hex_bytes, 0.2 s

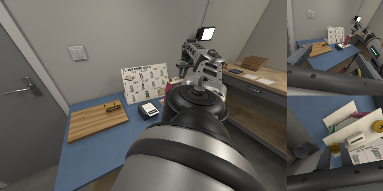R 283 312 653, 0 100 0, -98 0 -18, 23. L -406 60 -175, 34 16 93, 94 -7 -33, 110. Base. Head -66 37. Camera 556, 0 60 80, 100 0 0

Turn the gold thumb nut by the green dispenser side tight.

8008008007FE801808AE3800800800800800800000800800800800800
